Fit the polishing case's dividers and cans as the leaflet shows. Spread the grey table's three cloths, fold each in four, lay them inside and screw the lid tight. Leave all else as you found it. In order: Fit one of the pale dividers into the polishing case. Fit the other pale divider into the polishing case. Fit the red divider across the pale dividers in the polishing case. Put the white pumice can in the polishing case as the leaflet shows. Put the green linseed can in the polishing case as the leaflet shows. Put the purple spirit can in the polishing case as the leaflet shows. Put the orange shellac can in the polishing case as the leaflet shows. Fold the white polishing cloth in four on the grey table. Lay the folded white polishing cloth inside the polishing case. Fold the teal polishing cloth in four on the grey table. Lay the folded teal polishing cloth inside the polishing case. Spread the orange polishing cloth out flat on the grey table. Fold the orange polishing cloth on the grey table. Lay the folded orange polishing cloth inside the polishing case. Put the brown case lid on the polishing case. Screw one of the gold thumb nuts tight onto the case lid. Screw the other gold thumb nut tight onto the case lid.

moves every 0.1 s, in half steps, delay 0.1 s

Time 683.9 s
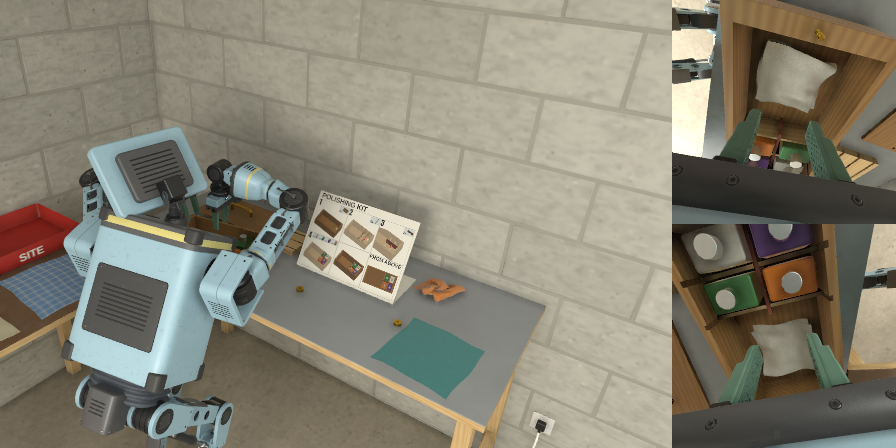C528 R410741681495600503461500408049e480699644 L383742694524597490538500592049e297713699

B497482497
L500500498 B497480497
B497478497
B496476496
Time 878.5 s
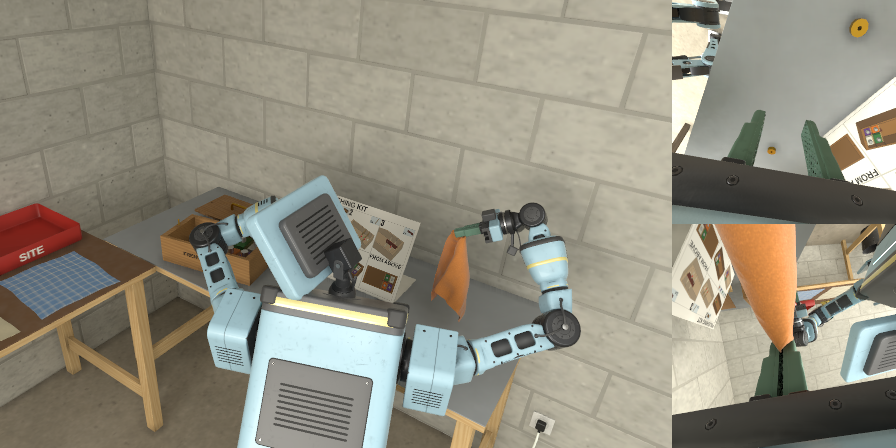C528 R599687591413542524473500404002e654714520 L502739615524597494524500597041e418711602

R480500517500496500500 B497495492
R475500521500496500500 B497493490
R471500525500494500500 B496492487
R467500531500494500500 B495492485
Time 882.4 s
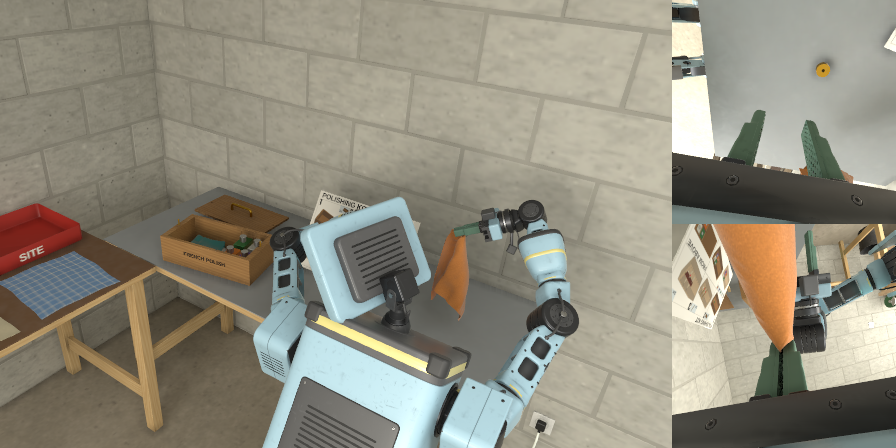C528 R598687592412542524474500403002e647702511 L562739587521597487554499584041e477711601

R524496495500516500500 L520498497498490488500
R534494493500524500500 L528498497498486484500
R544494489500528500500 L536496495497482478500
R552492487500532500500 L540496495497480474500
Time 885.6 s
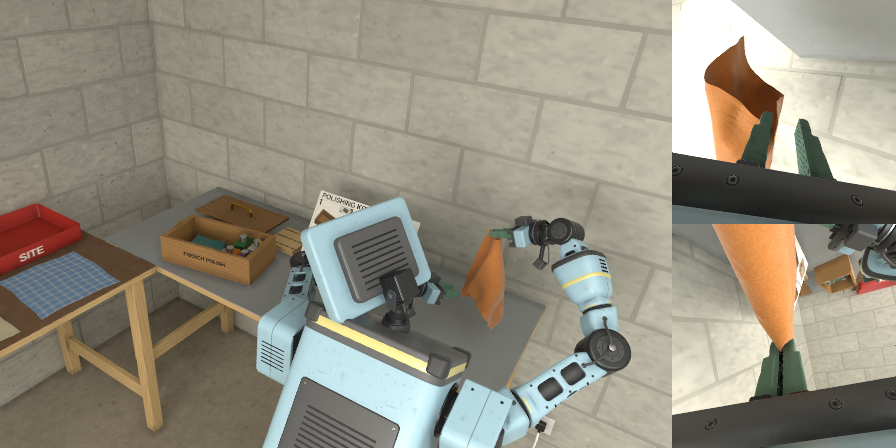C528 R624683586439542567426500433002e666702485 L606734583589532532466499594026e492732604

hold
hold
hold
hold
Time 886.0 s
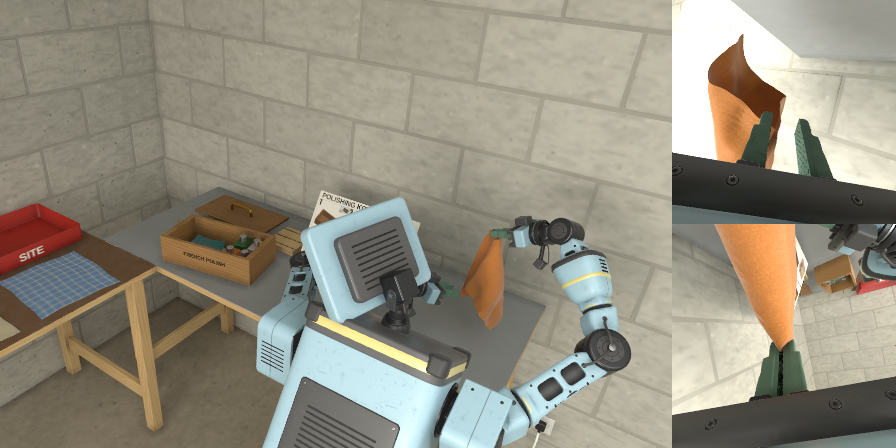C528 R624683586439542567426500433002e666702485 L606734583589532532466499594026e492732604

hold
hold
hold
hold
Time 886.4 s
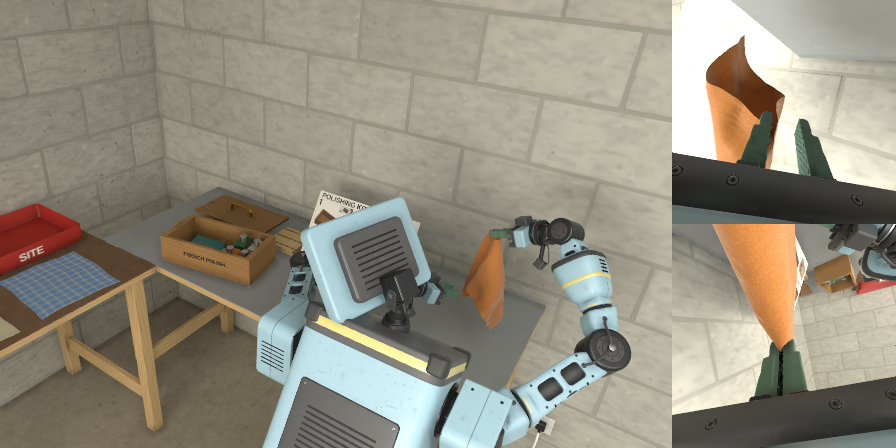C528 R624683586439542567426500433002e666702485 L606734583589532532466499594026e492732604

hold
hold
L506502500
L512506500e512498498
L522510503e518500498
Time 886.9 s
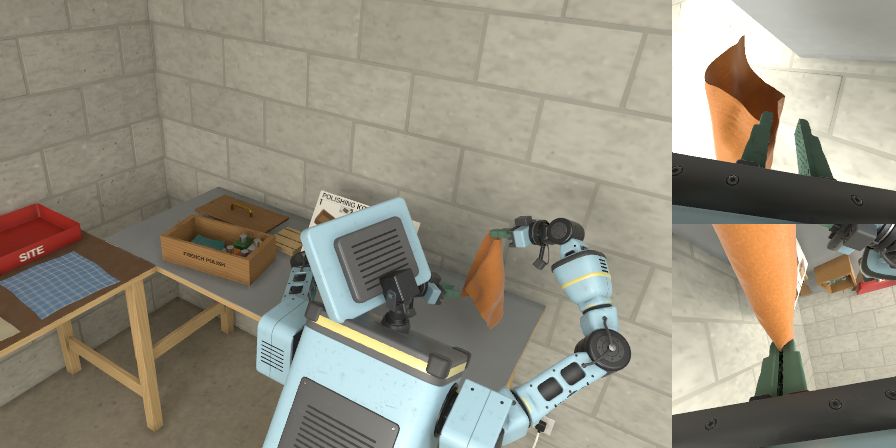C528 R624683586439542567426500433002e666702485 L607734583589532532466499594026e493732604

L530510507e526504497
L536512509e528508497
L538514511e526508497
L532512509
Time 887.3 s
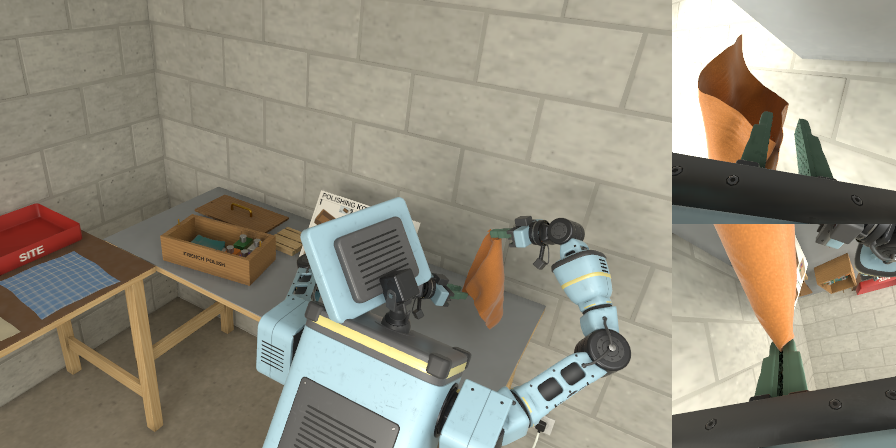C528 R624682586439542567426500433002e666702485 L615737585589532532466499594026e499734603

L522510509
L512506506
L506502502
hold
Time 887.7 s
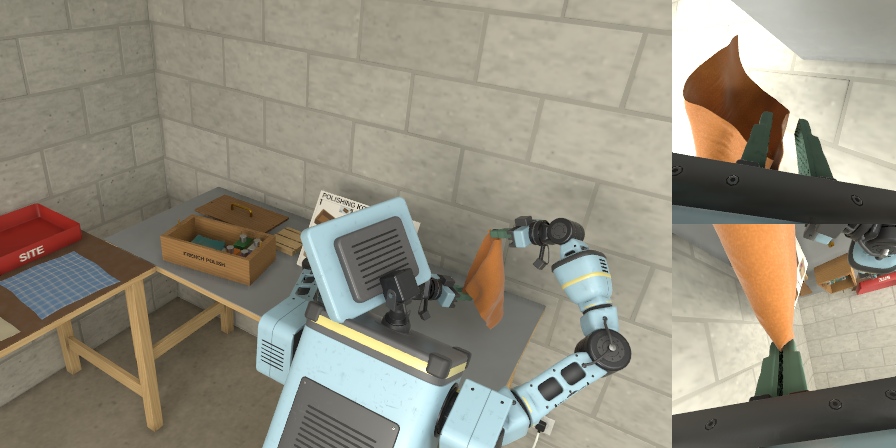C528 R624683586439542567426500433002e666702485 L618738586589532532466499594026e501735602

hold
hold
L500500500500498500491
hold
L500500500500500500491
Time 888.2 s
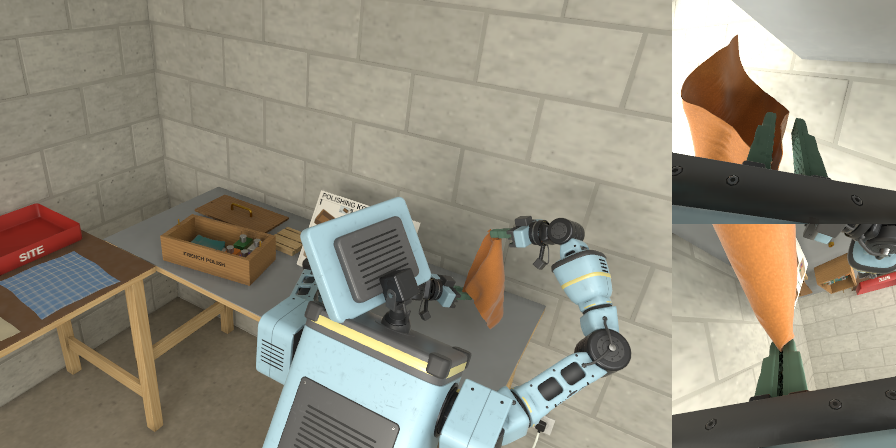C528 R624683586439542567426500433002e666702485 L618738586589532533465499594017e501735602

hold
L500500500500500500496
hold
L500500500500500500497
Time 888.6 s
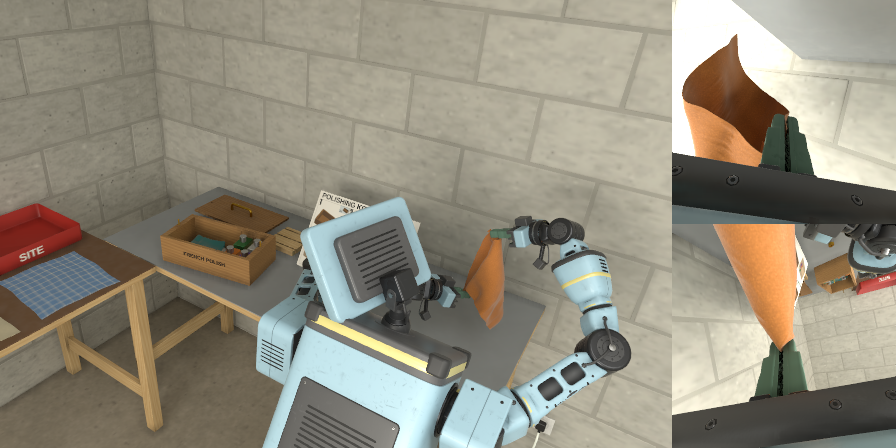C528 R624683586439542567426500433002e666702485 L618738586589532533466499594002e501735602

hold
hold
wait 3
R502502500500498496500 L498496502502502502500
R504506500500496492500 L496492506504504504500
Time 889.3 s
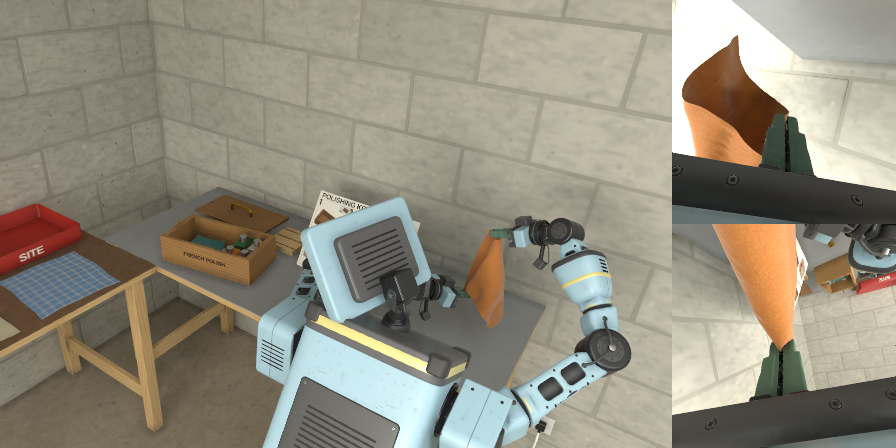C528 R624683586439543566427500432002e665702485 L618738587589532533466499594002e501734602

R506508498500492486500 L492486512506506510500
R508510496501488480500 L490482516510506514500
R512514494501486476500 L487478520512508516500
R514516494501484472500 L487476524513512520500
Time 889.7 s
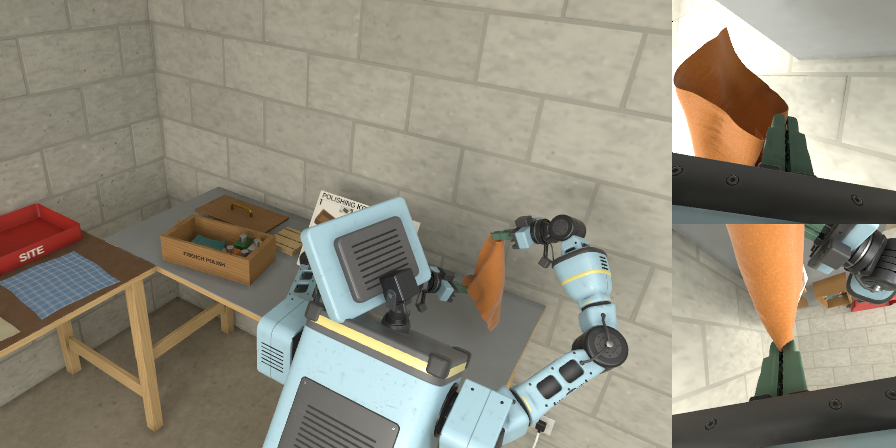C528 R626686585440552561435512425002e664701487 L616734591587539530473487595002e498727603

R514516494501482470500 L485474524513512520500e482440498
R514516494501482470500 L483474524513510520500e484446498
R516518494501482470500 L485474524513510520500
R516518494501482470500 L485474524513512520500
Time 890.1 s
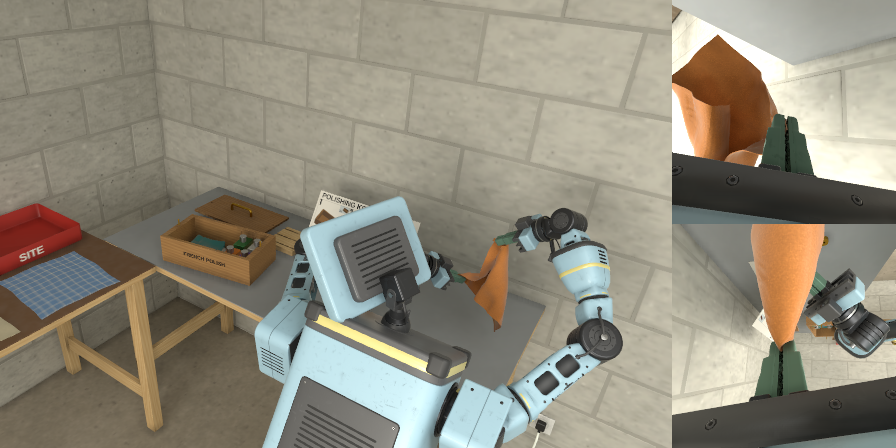C528 R629689584445563554449525418002e661698490 L613729596583548528482475595002e495716602

R516518494499482472500 L485474526513512520500
R516516494501482472500 L483472526513510520500
R516516494501482470500 L483474524513510520500
R518516494501482470500e486482504 L485474524513512520500
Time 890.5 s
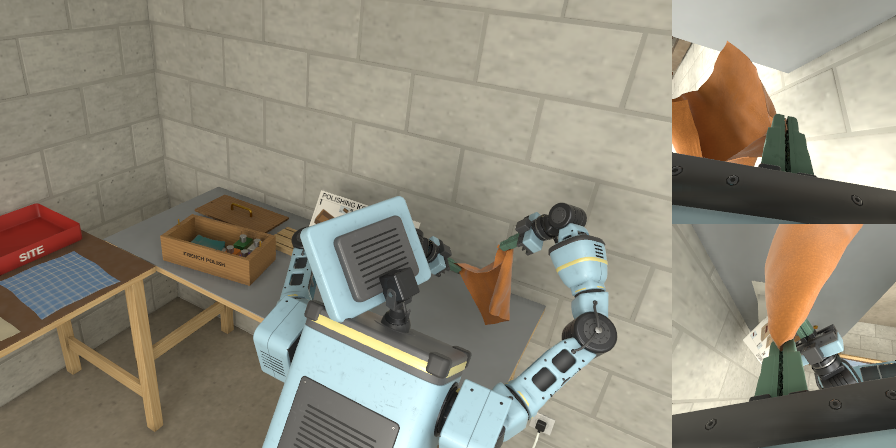C528 R633693582453575547467535412002e659696493 L610723601577558527495464593002e493709601

R518516494501482470500 L485474524513512520500e502468490
R516516496501482470500 L485474524513510520500
R516514500501482472500 L489478524513510520500
R518518504501482472500 L495486524514510518500
